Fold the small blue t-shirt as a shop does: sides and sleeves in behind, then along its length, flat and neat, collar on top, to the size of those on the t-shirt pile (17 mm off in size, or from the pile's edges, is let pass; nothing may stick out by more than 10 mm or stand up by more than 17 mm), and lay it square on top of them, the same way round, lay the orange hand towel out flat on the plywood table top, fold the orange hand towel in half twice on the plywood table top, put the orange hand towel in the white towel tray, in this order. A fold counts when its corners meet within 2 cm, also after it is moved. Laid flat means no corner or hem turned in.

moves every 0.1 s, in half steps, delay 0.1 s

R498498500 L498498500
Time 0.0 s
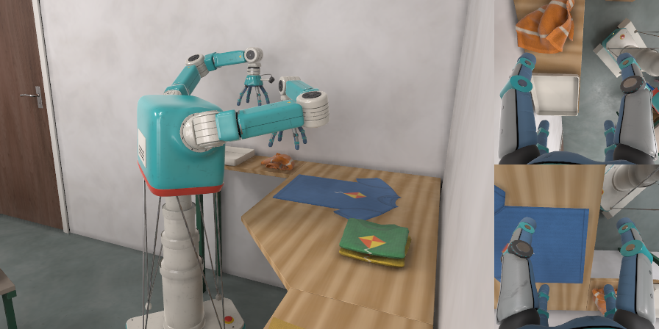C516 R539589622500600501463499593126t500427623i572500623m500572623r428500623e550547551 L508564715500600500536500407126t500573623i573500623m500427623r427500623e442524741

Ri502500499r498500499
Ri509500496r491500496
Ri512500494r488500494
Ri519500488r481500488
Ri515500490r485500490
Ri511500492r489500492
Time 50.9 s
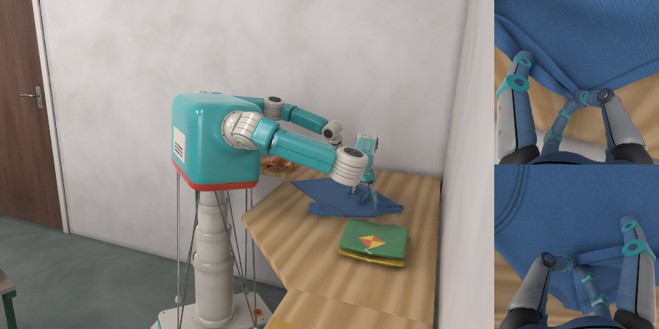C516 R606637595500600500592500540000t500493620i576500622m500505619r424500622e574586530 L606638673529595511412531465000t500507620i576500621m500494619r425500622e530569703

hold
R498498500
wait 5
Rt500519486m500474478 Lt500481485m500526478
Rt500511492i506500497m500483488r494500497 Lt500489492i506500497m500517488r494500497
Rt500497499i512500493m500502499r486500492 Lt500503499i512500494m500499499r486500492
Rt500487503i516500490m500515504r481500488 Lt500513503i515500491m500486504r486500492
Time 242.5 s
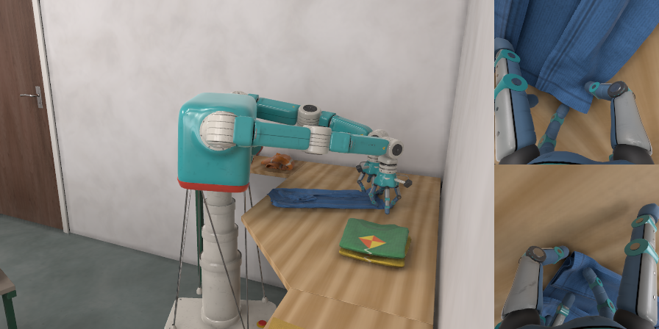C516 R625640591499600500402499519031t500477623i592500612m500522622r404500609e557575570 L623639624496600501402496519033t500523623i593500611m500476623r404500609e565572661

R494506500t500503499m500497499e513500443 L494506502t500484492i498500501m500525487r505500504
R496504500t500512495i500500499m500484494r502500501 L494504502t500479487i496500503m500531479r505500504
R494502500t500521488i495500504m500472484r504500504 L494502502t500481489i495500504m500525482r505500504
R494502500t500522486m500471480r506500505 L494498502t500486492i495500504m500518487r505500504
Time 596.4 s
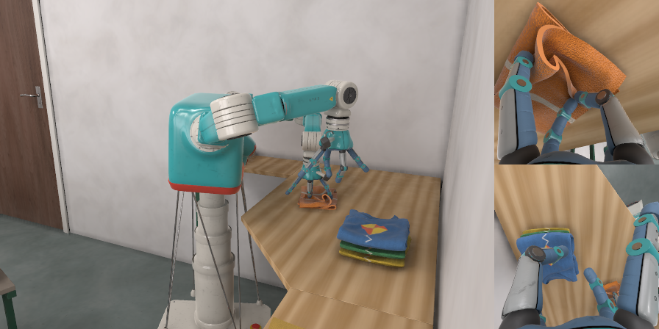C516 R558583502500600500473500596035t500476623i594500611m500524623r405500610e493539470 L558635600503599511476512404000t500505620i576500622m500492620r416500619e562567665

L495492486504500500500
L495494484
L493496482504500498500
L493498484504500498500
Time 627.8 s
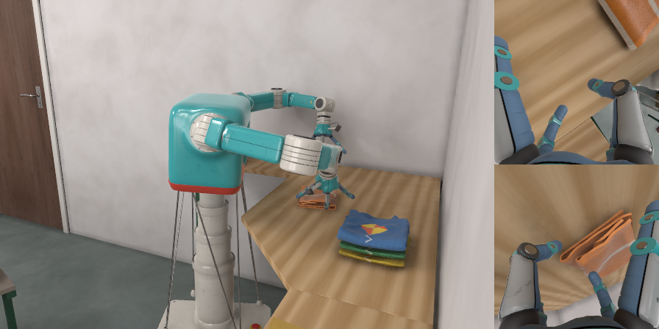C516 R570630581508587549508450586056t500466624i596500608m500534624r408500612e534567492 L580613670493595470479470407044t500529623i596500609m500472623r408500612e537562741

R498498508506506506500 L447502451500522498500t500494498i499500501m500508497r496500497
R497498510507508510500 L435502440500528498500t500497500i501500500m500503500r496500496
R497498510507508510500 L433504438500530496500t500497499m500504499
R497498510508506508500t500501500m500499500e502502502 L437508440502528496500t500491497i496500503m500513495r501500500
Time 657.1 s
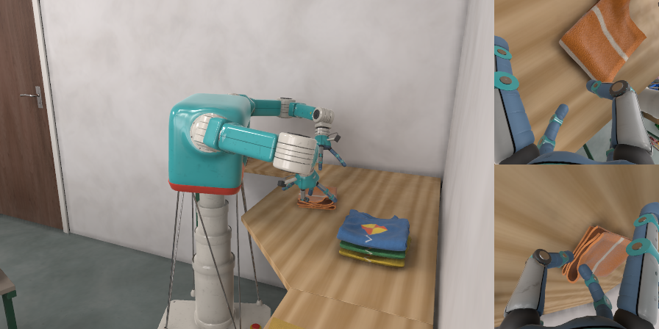C516 R555626580518587545544451576013t500486621i593500611m500512621r405500609e530564487 L575619643491590457481456412040t500527623i596500609m500474623r408500612e546572730

R526480507492482500500t500499502i504500497m500503503r500500499
R522486505494486500500t500502499i503500497m500497499r501500500
R514492505496492500500t500509496i501500499m500488493r501500500
R506494502t500500501i502500498m500499500r497500497
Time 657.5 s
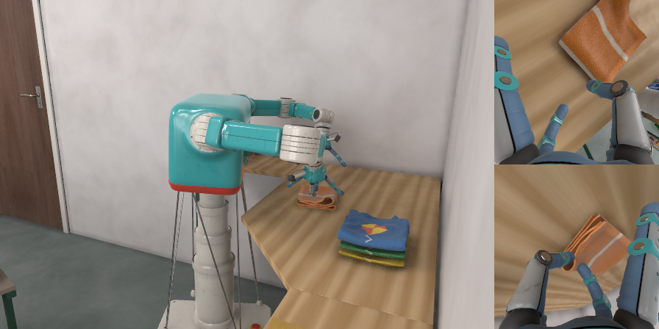C516 R560623582513590542533456583011t500487622i594500610m500511621r407500612e533560491 L575619643491590457481456412040t500527623i596500609m500474623r408500612e546572730

Rt500504498i498500501m500494497r497500498
Rt500496503i502500499m500506504r495500495
Rt500496502m500508504r494500495
R504498504500498500500r497500497
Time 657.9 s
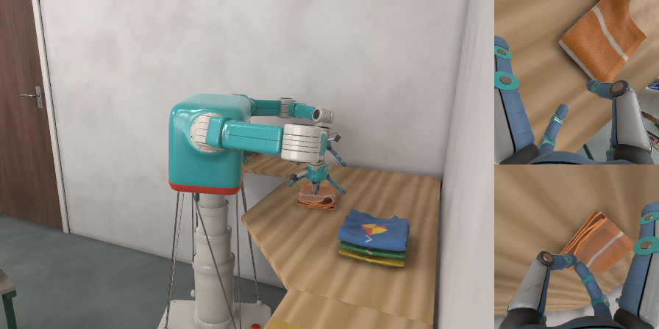C516 R561622582512590542532456584003t500490621i595500610m500507620r407500611e534559492 L575619643491590457481456412040t500527623i596500609m500474623r408500612e546572730

R512500509496496502500
R519502517494492504500t500499501m500502501
R525504521492490504500
R527508524490488503500
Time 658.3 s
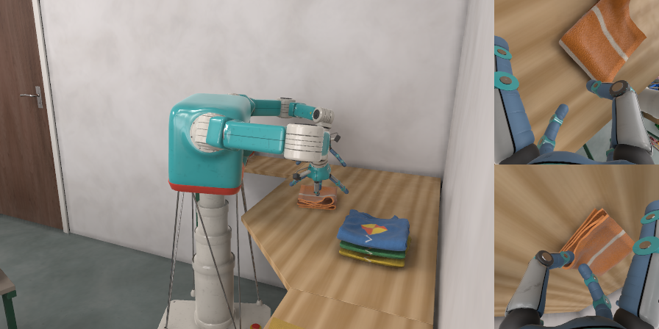C516 R564623584510591540530459586013t500487623i596500609m500513623r404500609e537560495 L575619643491590457481456412040t500527623i596500609m500474623r408500612e546572730

R525510521490490503500
R523514519492492504500
R519518515492492504500
R513522513494492502500
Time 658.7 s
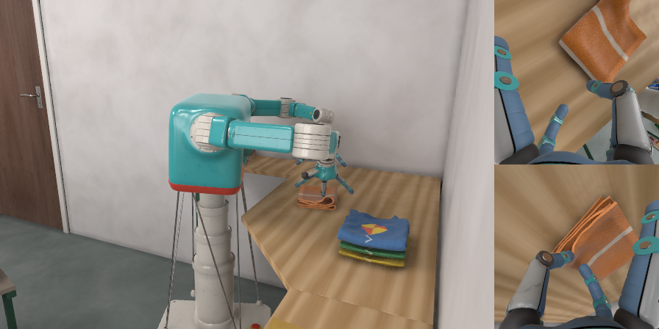C516 R569626588504594534524466591014t500486623i596500609m500513623r404500609e543561503 L575619643491590457481456412040t500527623i596500609m500474623r408500612e546572730

R509522511496496502500
R508520504498498502500
R506518502e504508508
R504514498e502502504
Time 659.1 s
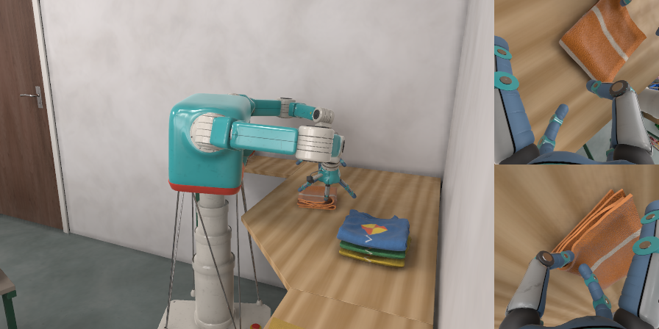C516 R572631590501595531521469593014t500486623i596500609m500513623r404500609e545564508 L575619643491590457481456412040t500527623i596500609m500474623r408500612e546572730

R504510496
R504508494
R502504494
R500500496
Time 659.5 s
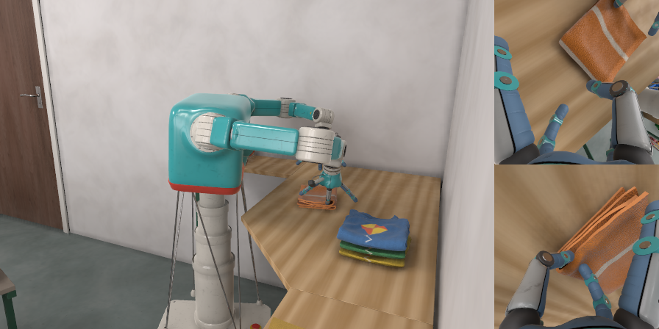C516 R574634590501595531521469593014t500486623i596500609m500513623r404500609e545565509 L575619643491590457481456412040t500527623i596500609m500474623r408500612e546572730

R500498498
R500492500
R498482500
R498468498
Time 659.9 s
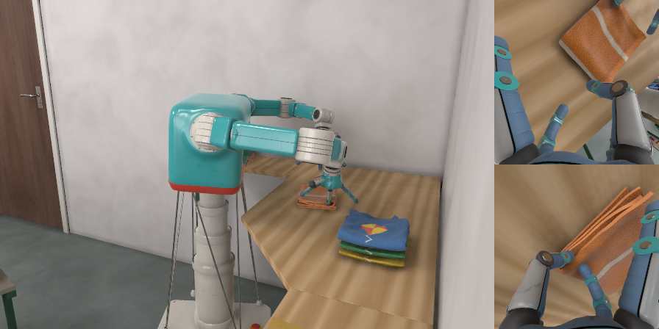C516 R574634589501595531521469593014t500486623i596500609m500513623r404500609e545564508 L575619643491590457481456412040t500527623i596500609m500474623r408500612e546572730

R496458494
R494456492t500496500m500504500
R493456488
R487460483502502498500t500492500m500508500
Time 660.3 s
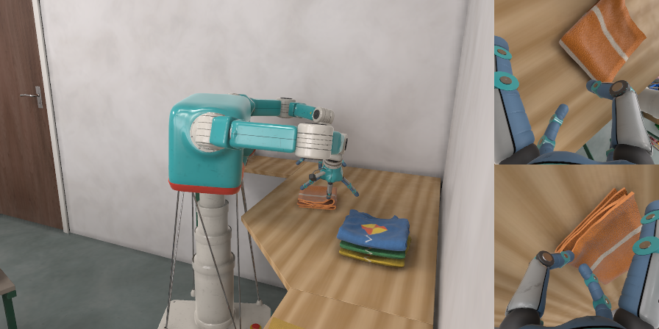C516 R573626588501595531521469593017t500485623i596500609m500515623r404500609e544560506 L575619643491590457481456412040t500527623i596500609m500474623r408500612e546572730

R481462481506502496500m500507500
R473464476508502494500t500493500m500507500
R468468470510504495500t500493500m500508500
R468474470508504494500t500493500m500507500
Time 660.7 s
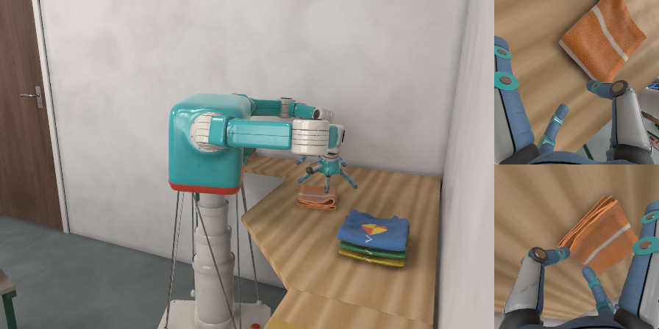C516 R570619584504594535521465591030t500478623i596500609m500521623r404500609e540557499 L575619643491590457481456412040t500527623i596500609m500474623r408500612e546572730

R473480474508504494500t500495500m500506500
R481488485t500497500
R490494493
R496496500500500500500
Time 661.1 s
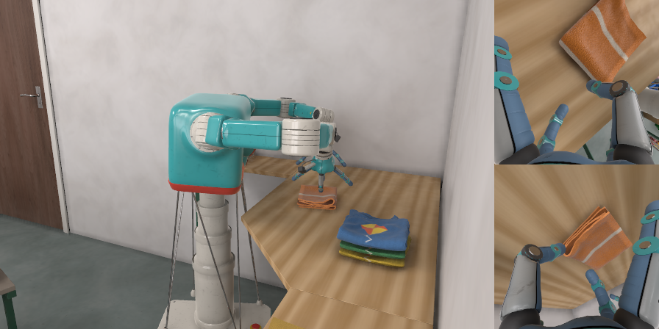C516 R565615579508591540523460589044t500471623i596500609m500528623r404500609e533555491 L575619643491590457481456412040t500527623i596500609m500474623r408500612e546572730

Rm500501500
hold
R500498500 L498500498498500500500t500502500m500497500
L496504494494500502500
L493510486488500503500t500507500m500492500
